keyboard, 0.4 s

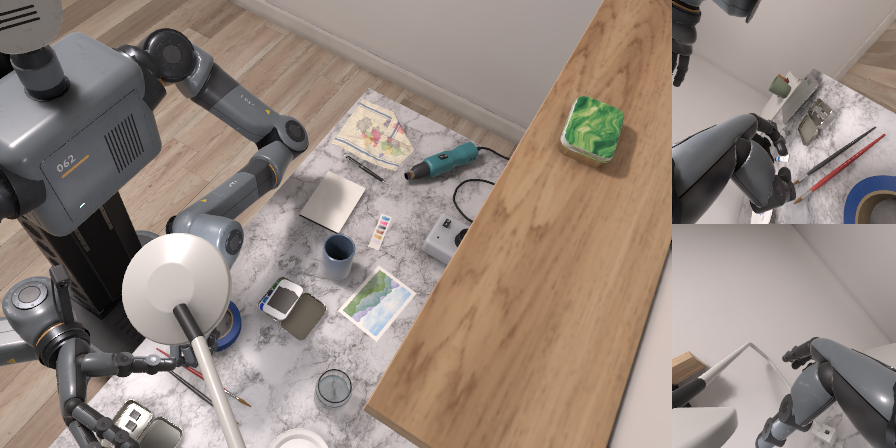R -165 682 163, 98 9 -19, -15 -29 -95, 96, tips 17 -13 122, 29 106 124, 6 107 125, -18 107 121. L -153 953 318, 18 93 -33, 44 22 87, 7, tips 17 -30 108, 25 -62 108, 6 -44 75, -13 -40 67. Camera 1062, 8 84 54, 100 -9 0

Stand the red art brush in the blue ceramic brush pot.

L> a9 f13 s1 e3 l4
